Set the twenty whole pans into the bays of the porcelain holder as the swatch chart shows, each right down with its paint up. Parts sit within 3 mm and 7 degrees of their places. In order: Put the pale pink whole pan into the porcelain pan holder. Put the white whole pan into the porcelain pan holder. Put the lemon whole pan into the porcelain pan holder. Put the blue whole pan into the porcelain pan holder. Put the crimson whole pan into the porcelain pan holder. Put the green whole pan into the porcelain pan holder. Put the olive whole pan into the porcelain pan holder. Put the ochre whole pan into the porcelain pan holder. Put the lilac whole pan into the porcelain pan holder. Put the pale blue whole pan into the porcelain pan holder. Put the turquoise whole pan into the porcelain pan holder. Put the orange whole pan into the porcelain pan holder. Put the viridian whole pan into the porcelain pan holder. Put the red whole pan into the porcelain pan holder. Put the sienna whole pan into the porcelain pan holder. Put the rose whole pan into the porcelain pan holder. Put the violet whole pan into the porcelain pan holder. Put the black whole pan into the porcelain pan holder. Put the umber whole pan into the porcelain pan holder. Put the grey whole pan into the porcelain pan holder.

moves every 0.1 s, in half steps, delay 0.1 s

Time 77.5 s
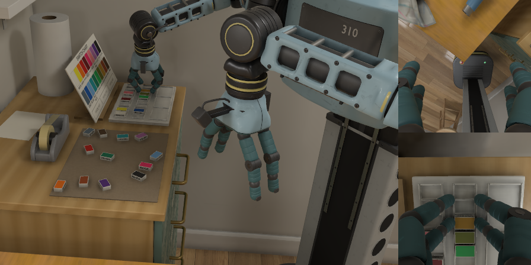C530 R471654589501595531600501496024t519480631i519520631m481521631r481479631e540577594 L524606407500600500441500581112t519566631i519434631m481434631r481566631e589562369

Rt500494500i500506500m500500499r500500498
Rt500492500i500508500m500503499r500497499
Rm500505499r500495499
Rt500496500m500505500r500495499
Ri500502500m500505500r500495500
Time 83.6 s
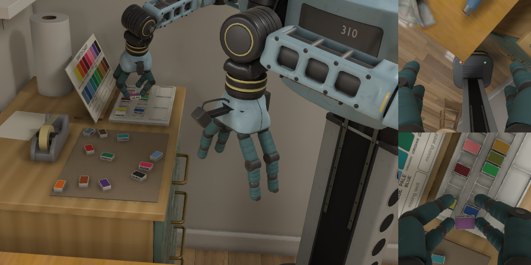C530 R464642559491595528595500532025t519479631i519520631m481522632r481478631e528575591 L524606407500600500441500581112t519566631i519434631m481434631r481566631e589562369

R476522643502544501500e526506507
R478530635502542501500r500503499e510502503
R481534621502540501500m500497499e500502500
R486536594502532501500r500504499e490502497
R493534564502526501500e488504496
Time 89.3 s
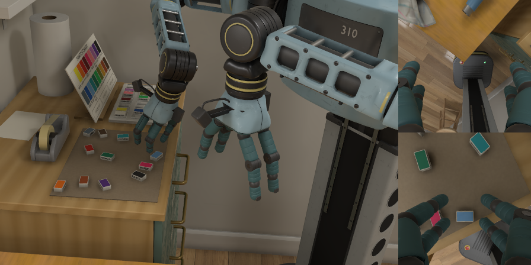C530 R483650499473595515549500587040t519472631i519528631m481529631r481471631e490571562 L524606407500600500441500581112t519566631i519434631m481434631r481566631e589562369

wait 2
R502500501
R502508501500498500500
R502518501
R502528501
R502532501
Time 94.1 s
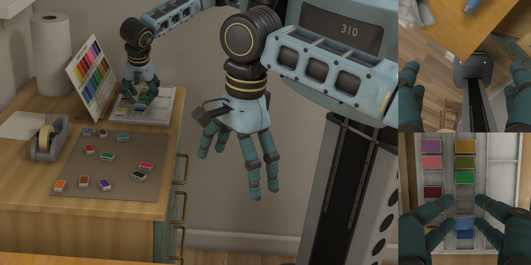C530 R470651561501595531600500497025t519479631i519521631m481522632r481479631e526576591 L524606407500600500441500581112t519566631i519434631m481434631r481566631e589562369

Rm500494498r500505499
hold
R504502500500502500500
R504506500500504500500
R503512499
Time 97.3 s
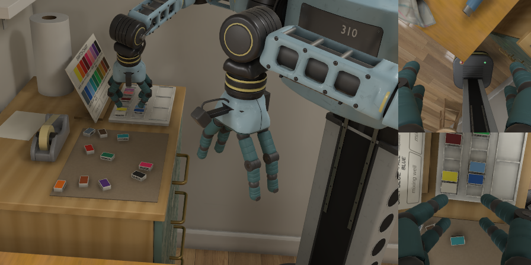C530 R464642533496595532599500511041t519471631i519529631m481529631r481472631e505572579 L524606407500600500441500581112t519566631i519434631m481434631r481566631e589562369

R487536418498486499500
R491542445
R498534470497494501500
R502522488
hold
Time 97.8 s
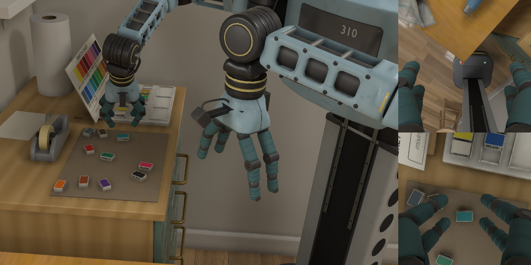C530 R462649522495595531599500517041t519471631i519529631m481529631r481472631e496571570 L524606407500600500441500581112t519566631i519434631m481434631r481566631e589562369

hold
hold
R500498500
R500500500
R501508503
R501518503
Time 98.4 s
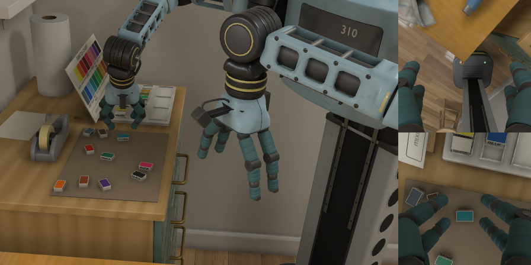C530 R462650522494595530599500517041t519471631i519529631m481529631r481472631e496571570 L524606407500600500441500581112t519566631i519434631m481434631r481566631e589562369

R501528503
R499532502
R500528500
R502522501
hold
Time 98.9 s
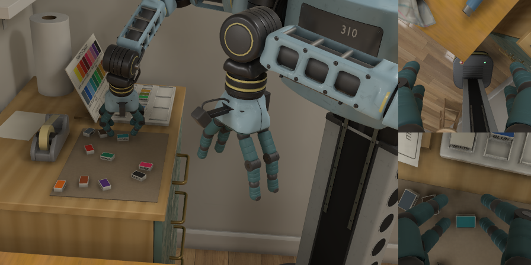C530 R461656522494595531599500517041t519471631i519529631m481529631r481472631e494572568 L524606407500600500441500581112t519566631i519434631m481434631r481566631e589562369

hold
hold
Rt500506500i500494500m500495500r500506500
Rt500510500i500490500
Rt500505500i500495500m500495500r500506500
Rt500505500i500495500m500495500r500506500
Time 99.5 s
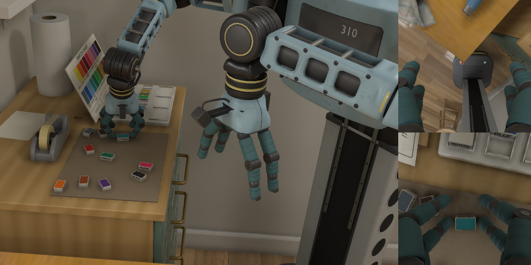C530 R461657522494595531599500517028t519478631i519523631m481525631r481476631e494572568 L524606407500600500441500581112t519566631i519434631m481434631r481566631e589562369

Ri500497500m500495500
Rt500501500i500499500m500499500r500502499
Rt500503499i500495499m500494498r500507498
Rt500505498i500491497m500489497r500512496
R503496499t500507498i500489496m500487496r500513496
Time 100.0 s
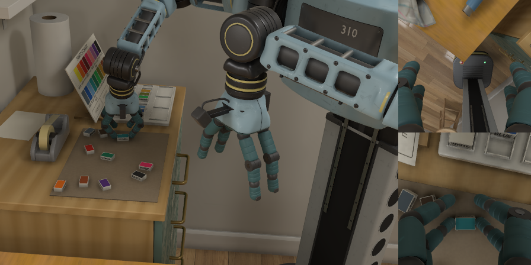C530 R461657522494595530599500517020t519482630i519518631m481522631r481480631e494572568 L524606407500600500441500581112t519566631i519434631m481434631r481566631e589562369

R504476502
R505452512500502500500t500502499i500496498m500489496r500511496
R510434541500506500500t500498500i500501500m500491497r500508497
R517430575500510500500t500495502i500507503m500495499r500503499
R522446607500514500500t500493502i500511504m500498500r500499500
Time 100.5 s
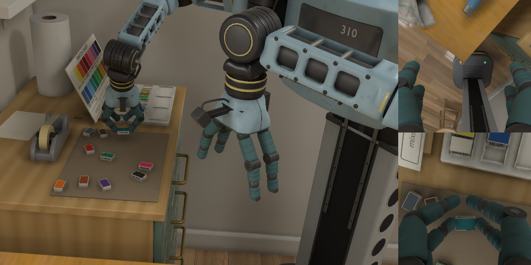C530 R462649525495595530599501516008t519486629i519510627m481522631r481480631e500571575 L524606406500600500441500581112t519566631i519434631m481434631r481566631e589562369

R526464625501516498500t500494502m500499500e602520577
R528486638501516498500m500498500
R528502638501516498500
R530516631503516499500m500497500
R525526618502516501500r500502500
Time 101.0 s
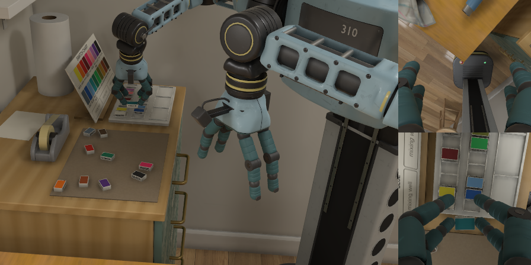C530 R467644551499595530600500505024t519479631i519520631m481522631r481478631e522575589 L524606407500600500441500581112t519566631i519434631m481434631r481566631e589562369

R521532593502514501500
R514534562502510501500m500497500
R509526534m500497499r500503499e514508503
R506514514502504501500e504508500
Rm500497499r500504499
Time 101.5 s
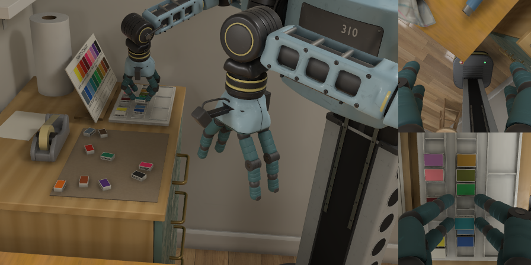C530 R470650567501595531600500497024t519479631i519520631m481521632r481478631e530577592 L524606407500600500441500581112t519566631i519434631m481434631r481566631e589562369

hold
Rm500496499
Rr500504499
R503500499
R503504499r500505499
R504508500
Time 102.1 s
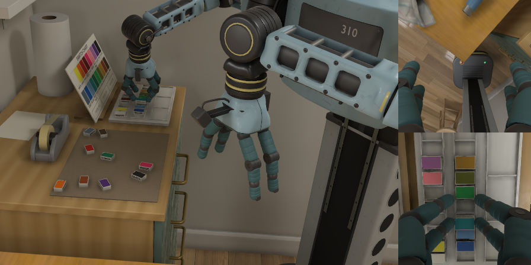C530 R470651567501595531600500496024t519479631i519520631m481521631r481478631e530577592 L524606407500600500441500581112t519566631i519434631m481434631r481566631e589562369

R504512500
R504512500m500495499
R503514499r500505499
R503510499
hold
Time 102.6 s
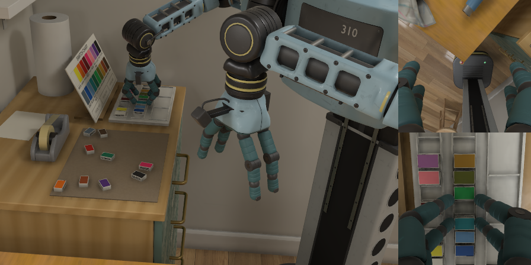C530 R470654567501595531600500496024t519479631i519520631m481521631r481479631e529576592 L524606407500600500441500581112t519566631i519434631m481434631r481566631e589562369

R503500499500500500500m500495498
Rr500506499
hold
hold
Rm500494499r500506498
hold
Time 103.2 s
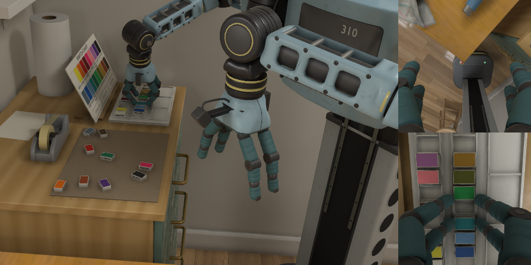C530 R470654567501595531600500496024t519479631i519520631m481521631r481479632e529576592 L524606407500600500441500581112t519566631i519434631m481434631r481566631e589562369

hold
hold
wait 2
Rt500498500i500503500m500496498r500504498
Rt500492500i500508500m500502499r500497499
Ri500508500m500504499r500496499
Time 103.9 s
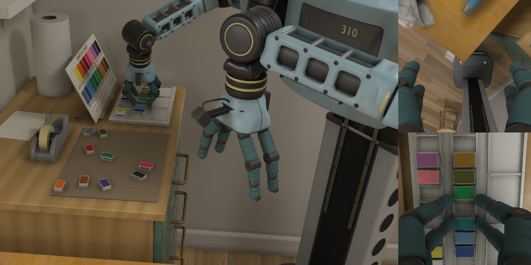C530 R470654567501595531600500496027t519478631i519521631m481522631r481479631e529576592 L524606407500600500441500581112t519566631i519434631m481434631r481566631e589562369

Rm500505499r500495499
Rm500505500r500495500
Rr500496501
hold
R502492501
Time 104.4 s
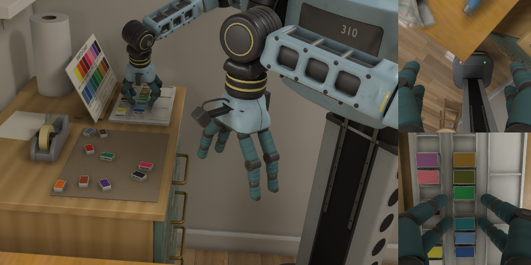C530 R470654567501595531600500496041t519471631i519528631m481527630r481473631e529576592 L524606407500600500441500581112t519566631i519434631m481434631r481566631e589562369

R502484501
R500466496500496500500
R498450490500490500500
R489436465500478500500
R478432439500466500500
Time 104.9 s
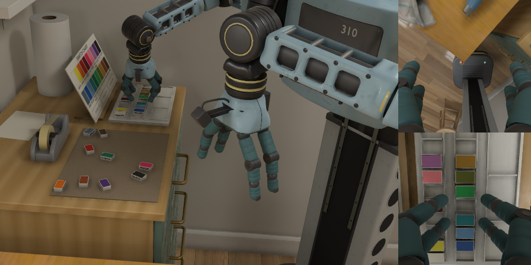C530 R470649566500595531600500499041t519471631i519529631m481528631r481472631e530576592 L524606407500600500441500581112t519566631i519434631m481434631r481566631e589562369

R470442411500458500500e448496483
R465456400500452500500e429496471
R464474394500450500500e424492468
R464484393500450500500
R464494390500450500500
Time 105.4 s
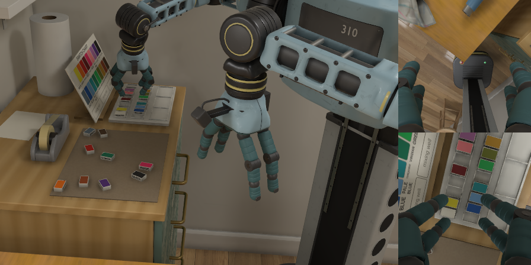C530 R463639548491595530595500530041t519471631i519529631m481528631r481472631e517574587 L524606407500600500441500581112t519566631i519434631m481434631r481566631e589562369

R460500383500450500500
R456504379500450500500
R454508373497448501500
R453510371497448501500
R453512368497450501500e422482408
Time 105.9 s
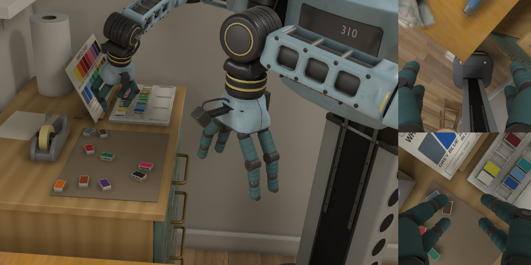C530 R453640523482595525579499562041t519471631i519529631m481528631r481472631e498570573 L524606407500600500441500581112t519566631i519434631m481434631r481566631e589562369

R452512365497450501500e427482400
R450514364497450501500e432486393
R450514364499450502500e442492392
R449514366498450504500e450498389
R451516367496448503500e460498388
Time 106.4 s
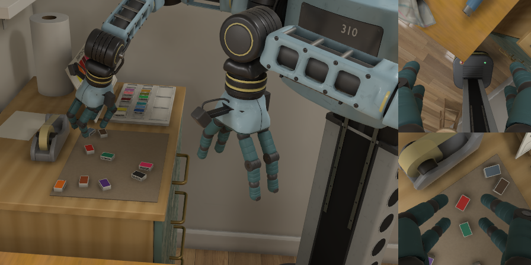C530 R443643496475595517552498585041t519471631i519529631m481528631r481472631e485568552 L524606407500600500441500581112t519566631i519434631m481434631r481566631e589562369

R451516367496448503500e467506387
R453518375496450503500e476512392
R458520387497454501500
R467518410498462504500
R478516439498470504500
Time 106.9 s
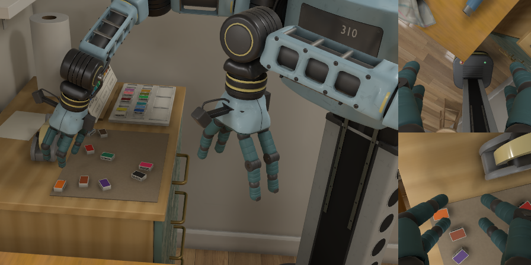C530 R433647470471595507520499598041t519471631i519529631m481528631r481472631e480570530 L524606406500600500441500581112t519566631i519434631m481434631r481566631e589562369

R487510466498480504500
hold
hold
hold
hold
